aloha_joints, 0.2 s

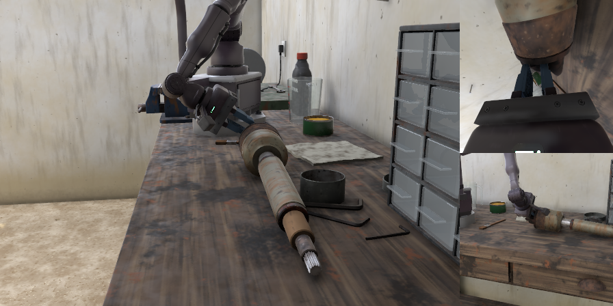R joints 55 68 -34 89 81 94 -64, 215 -357 973, 72 46 -52, -49 -19 -85, 17. Camera 626 -1290 1169, -42 87 -25, 90 43 -2
[0.965, 1.185, -0.588, 1.558, 1.407, 1.634, -1.116, 0.18]

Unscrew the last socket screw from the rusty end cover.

[0.928, 1.163, -0.616, 1.582, 1.395, 1.585, -1.101, 0.00]
